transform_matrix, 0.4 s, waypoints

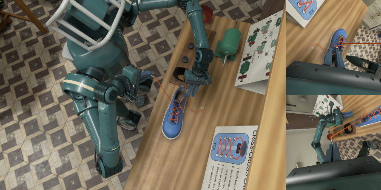R 303 -103 470, 38 70 -61, -5 -64 -77, 2. L 481 -33 203, -3 -56 -83, -93 -28 23, 10. Base. Camera 471 -415 1252, -19 28 -94, 94 32 -10
right matrix: 0.924 -0.049 0.380 0.303 -0.321 -0.639 0.699 -0.103 0.209 -0.768 -0.606 0.470; gripper: 0.002
left matrix: 0.359 -0.933 -0.033 0.481 -0.778 -0.279 -0.562 -0.033 0.515 0.228 -0.826 0.203; gripper: 0.010
base: 0.000 0.000 0.000

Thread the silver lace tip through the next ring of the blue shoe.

right matrix: 0.810 0.479 0.338 0.304 0.096 -0.677 0.729 -0.113 0.578 -0.559 -0.595 0.444; gripper: 0.000
left matrix: 0.544 -0.838 -0.048 0.456 -0.704 -0.425 -0.569 -0.035 0.456 0.343 -0.821 0.217
